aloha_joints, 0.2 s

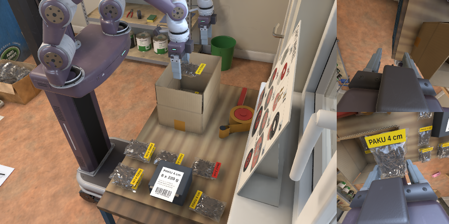R joints -23 20 17 91 -2 51 26, 451 -27 307, 4 -1 -100, -2 -100 1, 74. L joints 22 18 32 89 2 38 -24, 445 340 231, 7 0 -100, 0 -100 0, 60. Torso joints 746. Base. Camera 743 -815 896, -30 66 -69, 93 36 -6
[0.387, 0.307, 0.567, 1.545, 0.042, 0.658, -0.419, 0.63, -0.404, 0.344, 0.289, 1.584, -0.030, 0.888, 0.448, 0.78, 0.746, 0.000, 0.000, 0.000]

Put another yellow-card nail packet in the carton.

[0.386, 0.305, 0.567, 1.547, 0.042, 0.657, -0.418, 0.63, -0.488, 0.381, 0.283, 1.538, -0.037, 0.873, 0.535, 0.70, 0.746, 0.000, 0.000, 0.000]
